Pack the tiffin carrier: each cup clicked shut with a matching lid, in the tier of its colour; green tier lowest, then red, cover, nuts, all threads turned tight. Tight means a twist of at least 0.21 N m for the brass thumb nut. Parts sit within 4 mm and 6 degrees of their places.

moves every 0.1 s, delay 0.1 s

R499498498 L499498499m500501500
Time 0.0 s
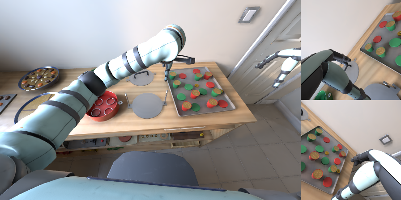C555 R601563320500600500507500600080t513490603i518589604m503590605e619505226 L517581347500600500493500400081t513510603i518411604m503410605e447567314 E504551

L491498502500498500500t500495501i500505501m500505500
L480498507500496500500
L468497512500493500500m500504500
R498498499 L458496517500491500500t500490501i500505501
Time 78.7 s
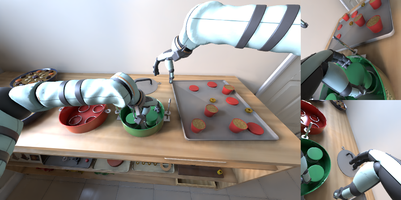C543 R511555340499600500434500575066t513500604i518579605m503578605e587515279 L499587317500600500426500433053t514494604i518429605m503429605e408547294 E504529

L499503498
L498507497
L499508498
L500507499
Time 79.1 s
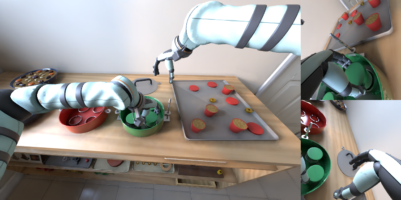C543 R511555340499600500434500575066t513500604i518579605m503578605e587515279 L498589317500600500426499433053t514494604i518429605m503429605e407548294 E504529

L500506499
L500503499t500482498
hold
hold
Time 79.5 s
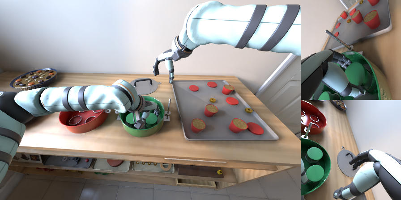C543 R511555340499600500434500575066t513500604i518579605m503578605e587515279 L498592317500600500426500433053t513494604i518429605m503429605e407550294 E504529

R500489503 Lt500491500i500506500m500503500
R501482510 Lt501500500i500501500m500501500
R502487522 Lt500501500i500499500m500499500
R502497531 L500496499t500501500i500498500m500498500
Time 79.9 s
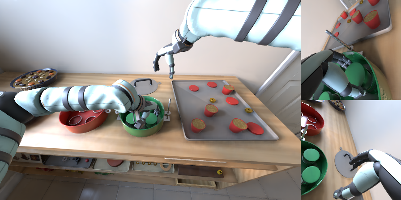C543 R512550344499600500434500575066t513500604i518579605m503578605e585514280 L498592317500600500426500433055t513496604i518428605m503429605e407550294 E504529

R502508524 L500485499t500501500i500498500m500497500
R501514511e493509507 L500472499t500502500i500497500m500497500
R501509502 L500459498t500508500i500492500m500492500
L496452499t500509500i500491500m500491500
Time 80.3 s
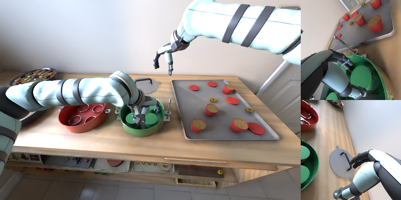C544 R512554352499600500434500575066t513500604i518579605m503578605e580517283 L498583316500600500426500433060t513498604i518425605m503425605e407545293 E504529

L482456502t500506500
L467468505
L456482508t499500500
L450493509
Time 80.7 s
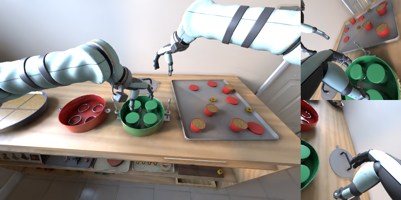C543 R512554352499600500434499575066t513500604i518579605m503578605e580518284 L488567318500600500426500433076t513505604i518417605m503417605e401536289 E504529

L448498509500501500500
L449499509
L450499509
L450498508
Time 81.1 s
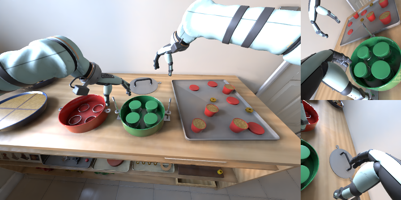C544 R512554352499600500434500575066t513500604i518579605m503578605e581518284 L466567323500600500425500433076t512505604i518417605m503417605e386537275 E504529

L450498508
L449499509
L449499509
L450499509
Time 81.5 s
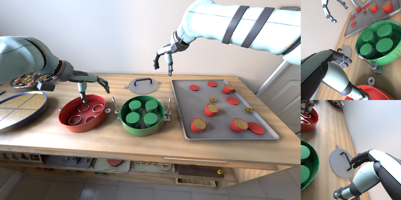C544 R512554352499600500434500575066t513500604i518579605m503578605e581518284 L443567327500600500425500433076t512505604i518417605m503417605e376536262 E504529

L451503509
L455509508500501501500
L467524505
L480539503
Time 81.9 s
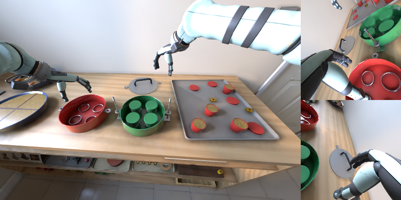C543 R512554352499600500434500575066t513500604i518579605m503578605e581518284 L423570331500600500425500434076t512505604i518417605m503417605e372535253 E504529

L492547501
L499548499
L501539498
L501527498
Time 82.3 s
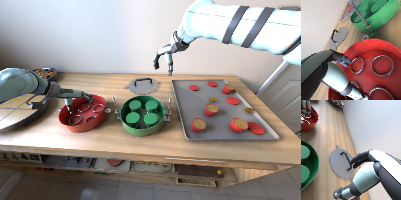C544 R512554352499600500434500575066t513500604i518579605m503578605e581518284 L419591332500600500425500434076t512505604i518417605m503417605e371539251 E504529

L501513498
L501503499
hold
hold
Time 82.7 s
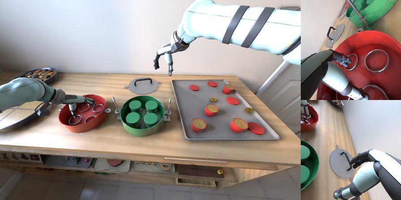C544 R512554352499600500434500575066t513500604i518579605m503578605e581518284 L419597332500600500425500434076t512505604i518417605m503417605e371542252 E504529

hold
hold
R502498499 L501498498
L502498498
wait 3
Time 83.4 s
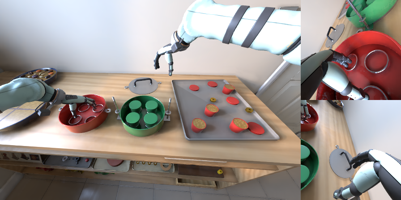C544 R512554352499600500434500575066t513500604i518579605m503578605e581518284 L419597332500600500425500434076t512505604i518417605m503417605e371542252 E504529

L501502499t500494500i500506500m500505500
L501506499
L500508499t500495500i500505500m500505500
L500507499t500495500i500505500m500505500
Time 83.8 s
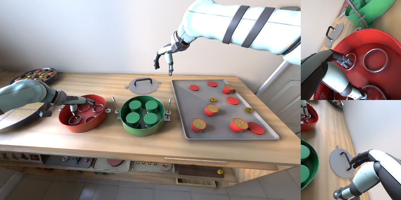C544 R512554352499600500434500575066t513500604i518579605m503578605e581518284 L419599332500600500425500434066t513500604i518422605m503421605e371542252 E504529

L501504499t500495500i500505500m501500500
Lt500495500i500505500e501500504
Lt500496500i500503500m500502500
Lt501485500i500509500m500506500
